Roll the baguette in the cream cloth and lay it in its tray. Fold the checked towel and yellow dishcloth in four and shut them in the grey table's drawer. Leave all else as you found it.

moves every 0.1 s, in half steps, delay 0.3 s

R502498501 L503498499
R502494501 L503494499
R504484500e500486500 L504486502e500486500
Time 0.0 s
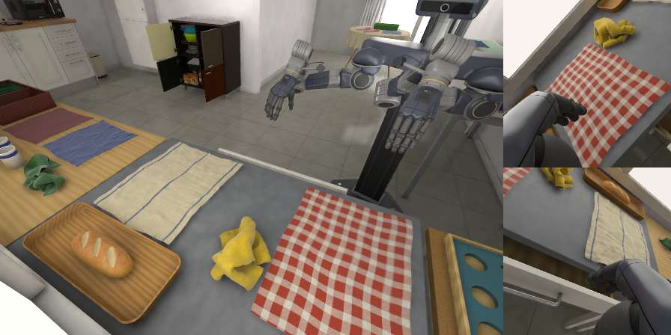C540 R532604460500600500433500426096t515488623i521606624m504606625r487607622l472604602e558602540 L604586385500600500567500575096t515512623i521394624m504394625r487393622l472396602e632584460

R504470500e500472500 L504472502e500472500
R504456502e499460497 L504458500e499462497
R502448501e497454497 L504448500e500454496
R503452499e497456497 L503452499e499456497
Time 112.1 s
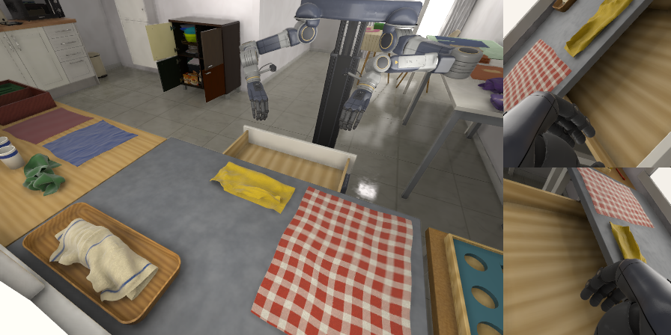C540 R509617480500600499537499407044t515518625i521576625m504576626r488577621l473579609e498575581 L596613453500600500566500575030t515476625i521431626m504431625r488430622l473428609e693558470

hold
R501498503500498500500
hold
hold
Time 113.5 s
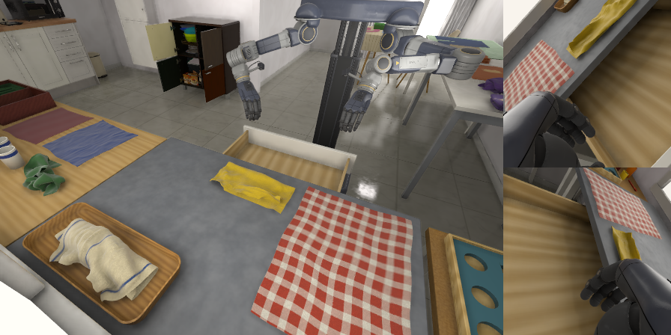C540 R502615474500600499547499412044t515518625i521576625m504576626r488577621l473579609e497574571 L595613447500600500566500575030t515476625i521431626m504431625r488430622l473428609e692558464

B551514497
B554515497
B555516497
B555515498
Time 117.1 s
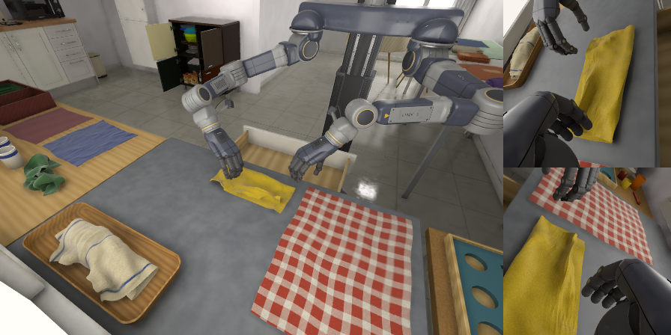C540 R483622391501600500573500431054t515513625i521581625m504581626r488582621l473584609e484574480 L542621387501600500600499509054t515488625i521419626m504419625r488419622l473416609e645562378

R541532483500478500500 L420534536499536502500e402528537
R554540483500482500500 L428540529499526502500e411522541
R560544483499486502500 L438544520499518502500
R549540489501490503500 L458542514499510502500
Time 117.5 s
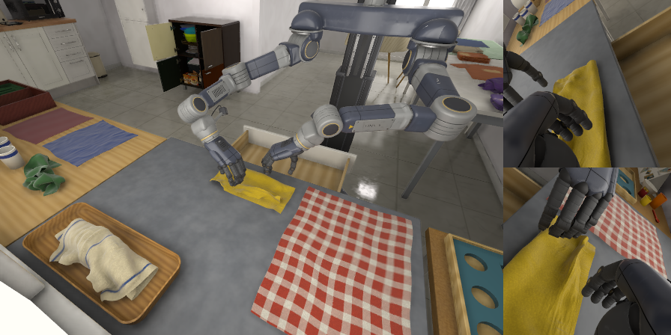C540 R485626387500600500584500446054t515513625i521581625m504581626r488582621l473584609e488573470 L523626396501600501596499471054t515488625i521419626m504419625r488419622l473416609e624569382

R529532493 L477534507
R514522498500498500500 L492522503
R506512501 L500512500499500502500
hold
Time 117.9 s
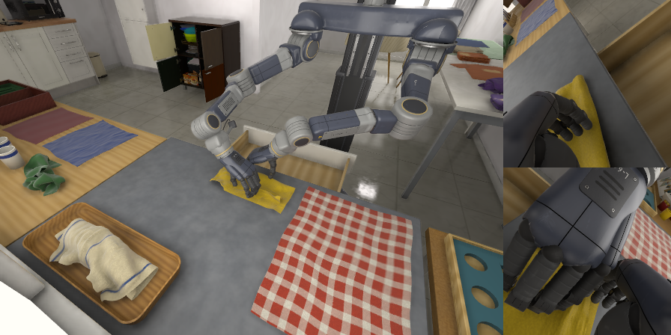C540 R496636383500600500590500456054t515513625i521581625m504581626r488582621l473584609e492578465 L509636401501600501590500457054t515488625i521419626m504419625r488419622l473416609e608574391

Rm500503501 L503512499i501499500
Li501498500
Lt500499500
Rt501506500i500496501m500497501r500496500l500497500 Lt500495500i500504500m500503500r500504500l500505500
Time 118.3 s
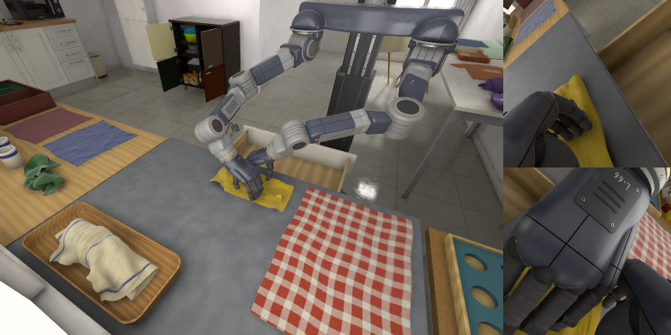C540 R497637383500600499590500457054t514511625i521581625m504579625r488582621l473584609e493579463 L507637402499600500590501457053t515488624i520420626m504420625r488419622l473416609e606576393

Ri500495501m500496501r500495500l500496500 Li500505500m500505500r500505500l500506500
Ri500495500r500495500l500496500 Lr500505500l500506500
Rt500505500i500494500m500495500r500495500l500496500 Lt500495500i500505500m500505500r500505500l500506500
R498512504t500505500i500493500m500495500r500495500l500496500 Li500505500m500505500r500506500l500506500
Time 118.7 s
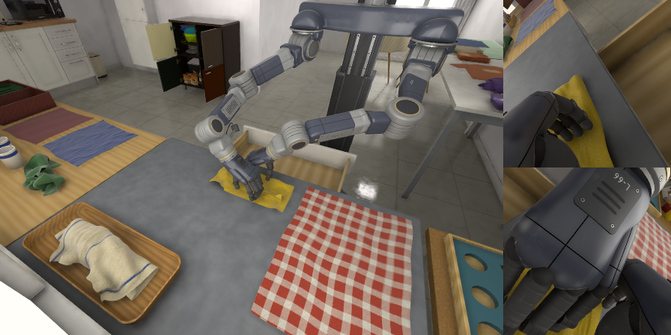C540 R497637383500600499590500457052t515512625i521580626m504578625r488580621l473582609e493579463 L507637402499600500590501457053t515488624i521421625m504421625r488420622l473419609e606576393

Ri500494500m500495500r500495500l500496500 Lt500495500i500505500r500506500l500506500
Ri500493499m500495500r500495500l500496500 Lt500499500i500505500m500504500r500506500l500505500
Rt500505499i500493499m500495500r500495500l500496500 Li500505500m500504500r500506500l500505500
Rt500506500i500494500m500496500r500495500l500496500 Li500505500m500504500r500506500l500505500
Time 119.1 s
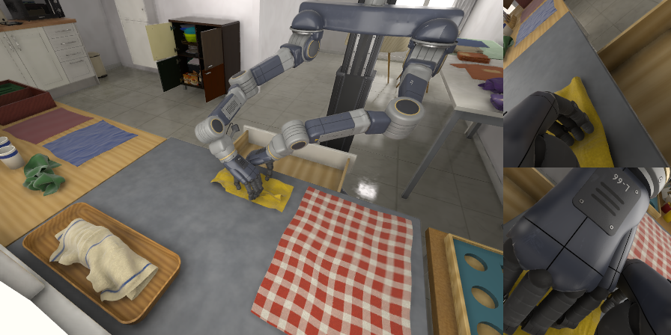C540 R498637383500600499590500457043t515515625i521574626m504573625r488574621l473577609e493579463 L507637402499600500590501457045t515487624i521426625m504427625r488427622l472427609e606576393

Ri500496500m500496500r500495500l500496500 Li500505500m500504500r500506500l500505500
Rt500505500i500496500m500496500r500495500l500496500 Li500505500m500504500r500506500l500505500
Rt501506500i500495500m500496501r500495500l500495500 Li500505500m500504500r500506500l500505500
Rt501507500i500495500m500496501r500495500l500495500 Li500505500m500504500r500506500l500505500
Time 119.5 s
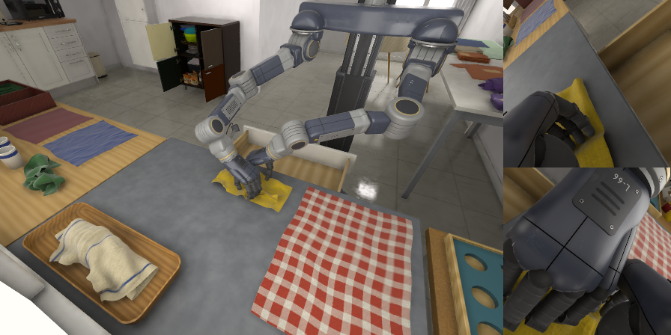C540 R498637383500600500590500457034t514519624i521568625m504567625r488568621l473572609e493579463 L507637402499600500590501457041t515487624i521430625m504431625r488435622l472433609e606576393

Ri500495500m500496500r500495500l500495500 Li500505500m500504500r500506499l500505500
Rt500507500i500495500m500495500r500495500l500495500 Li500505500m500504500r500506499l500505500
Rt500507500i500495500m500495500r500495500l499495500 Li500505500m500504500r500506500l500505500
Rt500507500i500494500r500495500l499495500 Li500505500m500504500l500505500
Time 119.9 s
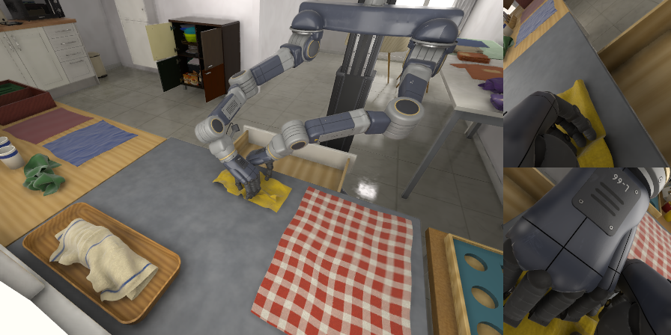C540 R497637383500600500590500457025t515523625i521563626m504562625r488562622l473567609e493578463 L507637402499600500590501457036t515487624i521436625m504436625r488442622l472439609e606576393

Rt501508500i500494500m500496501r500495500l500495500 Li500505500m500504500r500505500l501505500
Rt501508499i500494499m500496500r500495500l500494500 Li500505500m500504500r500506500l501505500
Rt501508499i500493499m500495500r500495500l500494500 Li500505500m500504500l500505500
Rt500508499i500493499m500495500r500495500l500494500 Li500505500m500504500
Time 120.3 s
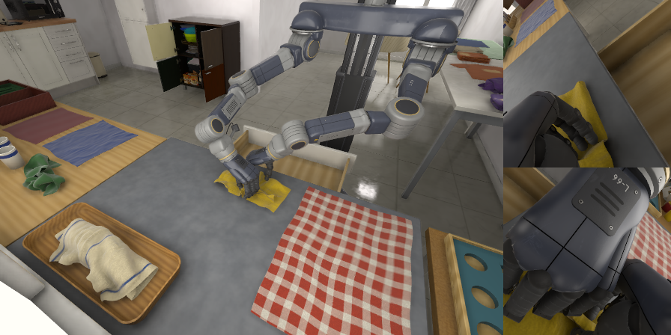C540 R497637383500600500590500457015t514527625i521558626m504556625r488555622l472560609e493578463 L507637402499600500590501457030t515487624i521442625m504441625r488448622l472445609e606576393

Rt500502499m500495500r500495500l500494500 Li500505500m500504500l500502500
Ri499499500m500495500l500495500 Li500505499m500504500
Rt501508498i499496498m500499499 Li500505499m500504500
Rt502517496i499493497m500498498 Lm500504500
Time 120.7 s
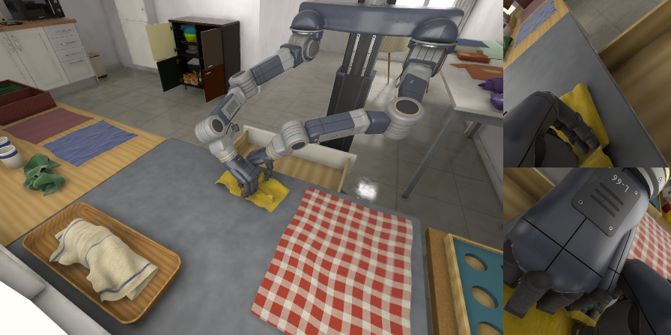C540 R498637383500600500590500457006t515532625i522553626m504551626r487549622l472553610e493578463 L507637402499600500590501457024t515486624i521448625m504446625r488453622l472451609e606576393

Rt502524493i499489496m500496498 Lt500501500m500504500
Rt503524492i499488495m500495497 Lt501486499m500499500
Lt501478497i499504498m500501499
Ri499487495 L505510498500500500500t502471495i499508496m500503498
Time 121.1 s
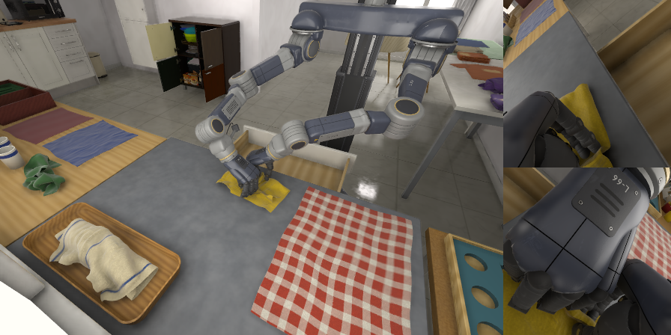C540 R498637383500600500590500457003t515533624i521552626m504551625r487547622l472549610e493579463 L507638402500600500590500457019t515486624i521453625m504451625r488454622l472451609e606576393

L504510500t502475494i499509496m500505498
Li499508496m500505498
Lt502483495
Lm501505499
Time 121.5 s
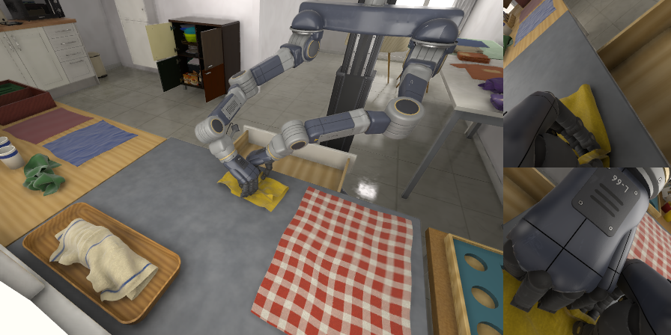C540 R498637383500600500590500457002t515534624i522552626m504551625r487547622l472549610e493579463 L507638401500600500590500457002t515471623i520455624m504452624r488454622l472451609e606576393

Lt503482495
Lm501505498
Lm501505498
Li502510496
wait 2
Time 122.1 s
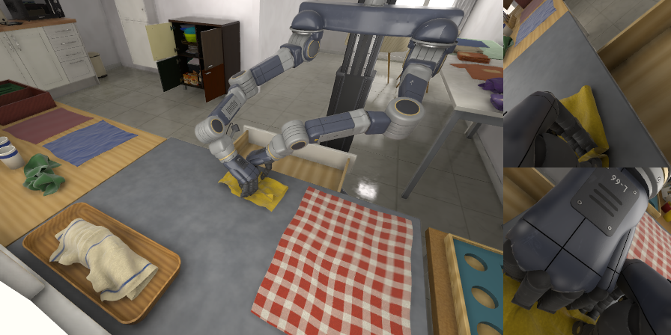C540 R498637383500600500590500457002t515534624i522551626m504551625r487547622l472549610e493578463 L507638401499600500590500457001t514470623i518454624m504454624r488454622l472451609e606576393

Lt502481495
hold
hold
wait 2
Lt502481494
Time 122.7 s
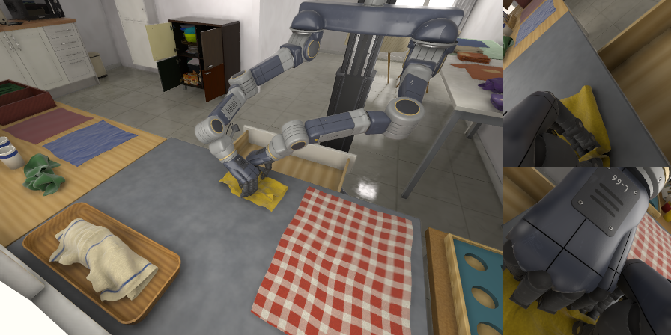C540 R498637383500600500590500457002t515534624i522551626m504551625r487547622l472549610e493578463 L507638401499600500590500457001t515470624i521454624m505454625r488453622l472451609e606576393

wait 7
R498510504 L505508502
R498502504 L505500502
R498490504 L505488502
R499464506e489482506 L504464502
R501436507m501493497e482470510 L503436503
R501414512e480464511 L504412511e502454486
R502402516e481462513 L503402517e499446487
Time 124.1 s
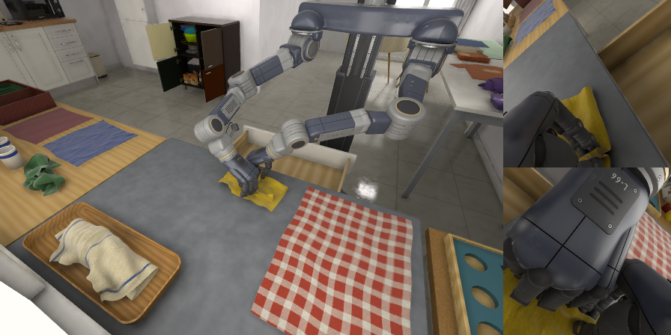C540 R497636383500600500590500457002t515535624i522552626m504552625r487547622l472549610e493578464 L507636402500600500590500457001t515470624i521454624m505454625r488453622l472451609e606575393

R500398524e478460519 L500400524e494446493
R498404534e478464525 L497406536e489454500
R496420549501498498500e477474536 L495420550500498500500e489456504
R496438557501496498500e479480541 L495438559500494500500
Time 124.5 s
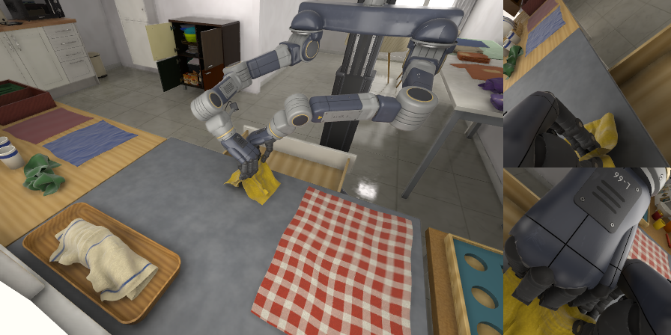C540 R497617385500600500590500457002t515535624i522551626m504552626r487547622l472549610e488571467 L507617404500600500590500457001t515470624i521454624m505454625r488453622l472451609e607566389

R497460551500494500500 L496460553
R501478538 L497478540500496500500
R501494518 L500492520
R502500505500498500500 L502498505
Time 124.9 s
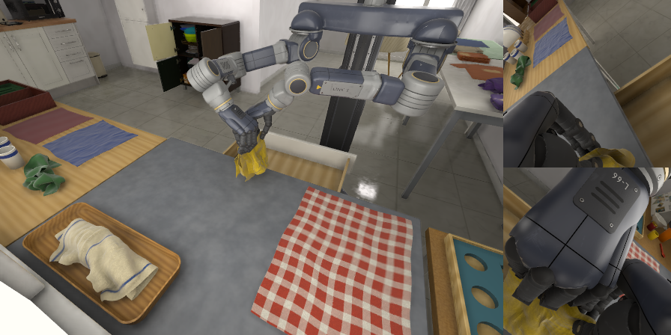C540 R496601396500600500591500459001t515535624i522551626m504552626r487547622l472549610e483565476 L506601415500600500591500459001t515470624i521454624m505454625r488453622l472451609e605556389

hold
hold
hold
hold
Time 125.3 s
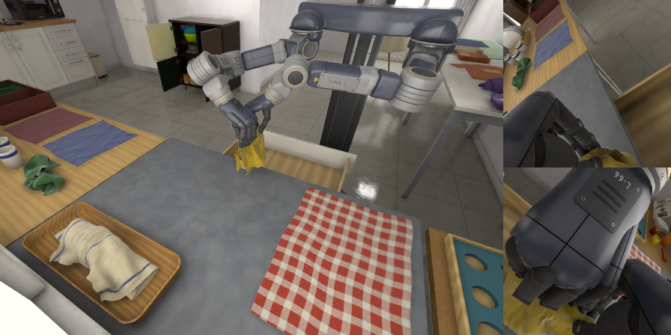C540 R495600399500600500592500460001t515535624i522551626m504552626r487547622l472549610e482565480 L505600418500600500592500460001t515470624i521454624m505454625r488453622l472451609e604553390

hold
R504498500 L506500501
hold
hold
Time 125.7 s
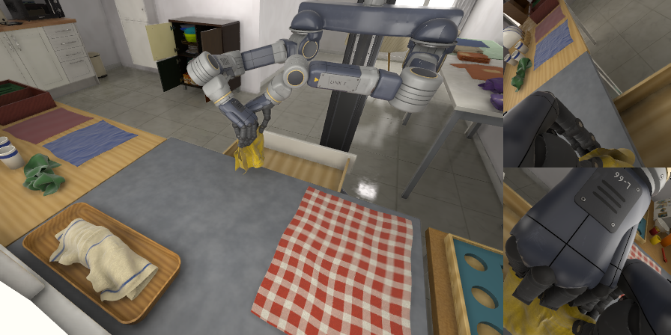C540 R495600400500600500592500460001t515535624i522551626m504552626r487547622l472549610e482565480 L505600418500600500592500460001t515470624i521454624m505454625r488453622l472451609e604554390

hold
hold
hold
hold
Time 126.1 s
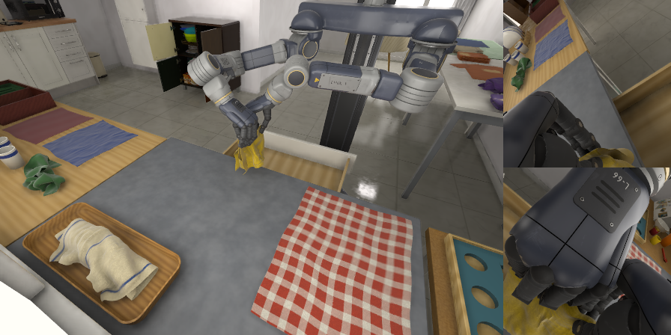C540 R496599399500600500592500460001t515535624i522551626m504552626r487547622l472549610e482565480 L505600418500600500592500460001t515470624i521454624m505454625r488453622l472451609e604554390

hold
hold
hold
hold
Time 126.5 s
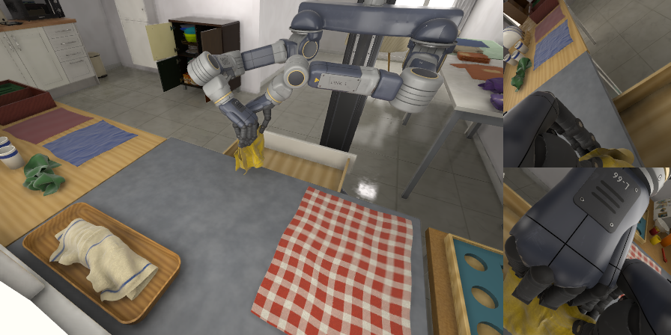C540 R496599399500600500592500460001t515535624i522551626m504552626r487547622l472549610e482565480 L505600418500600500592500460001t515470624i521454624m505454625r488453622l472451609e604554390

hold
hold
hold
hold
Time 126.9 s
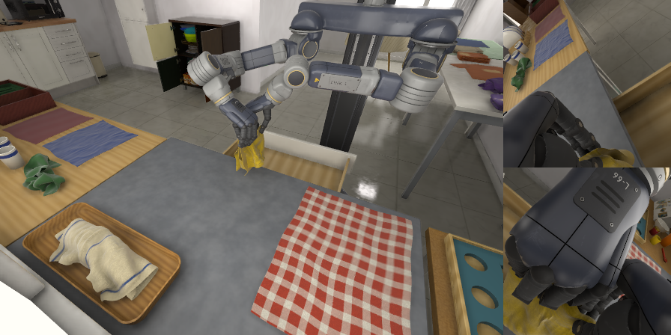C540 R496600399500600500592500460001t515535624i522551626m504552626r487547622l472549610e482565480 L505600418500600500592500460001t515470624i521454624m505454625r488453622l472451609e604554390

hold
R497498516 L497498516
R491498533 L493498534
R484500561 L484500561
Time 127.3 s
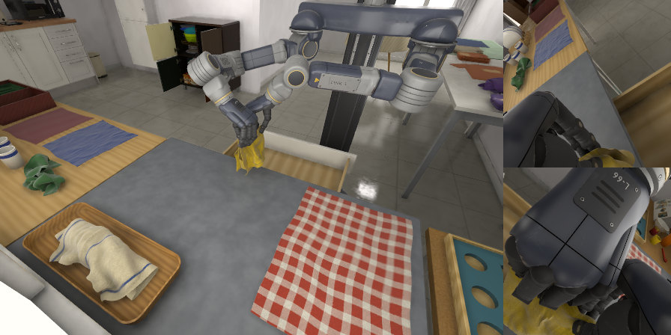C540 R496600399500600500592500460001t515535624i522551626m504552626r487547622l472549610e482565480 L505600418500600500592500460001t515470624i521454624m505454625r488453622l472451609e604554390

R475500583 L475500583
R472500597e492512582 L472500597e452490538
R472500601e497512584 L472500601e452488544
R475504603e503514585 L475504603e452492548
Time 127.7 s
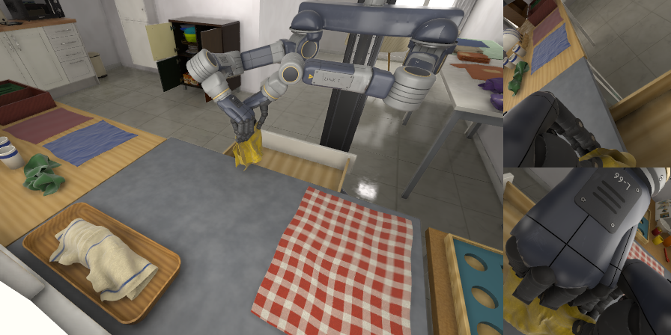C540 R493600409500600500592500460001t515535624i522551626m504552626r487547622l472549610e480566487 L502600428500600500592500460001t515470624i521454624m505454625r488453622l472451609e601553392

R480508603e509514583 L480508603e455496550
R486512603e517520584 L487512602e457498551
R492520600e520510586 L494520600e463502549
R497536584e522502578 L499536585e469512543
